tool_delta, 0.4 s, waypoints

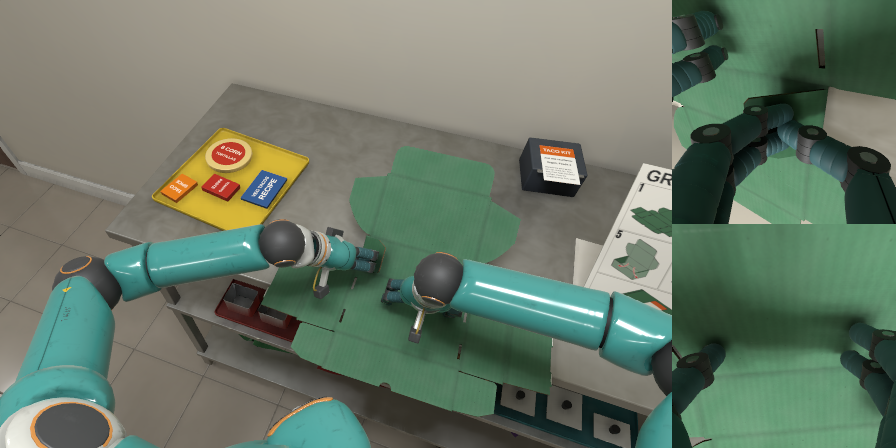R 161 752 397, 6 94 33, -95 -5 30, 93, tips 0 -55 145, 12 57 147, -12 53 147. L 64 723 481, 62 70 35, -74 38 55, 0, tips 0 4 141, 12 -1 145, -12 -2 145. Base. Camera 1633, 0 79 62, 100 0 0

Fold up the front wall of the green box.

R502499515503533501485t500512501i500493501m500492500 L514545462525518487500t500491495i500508496m500508496 B500500500
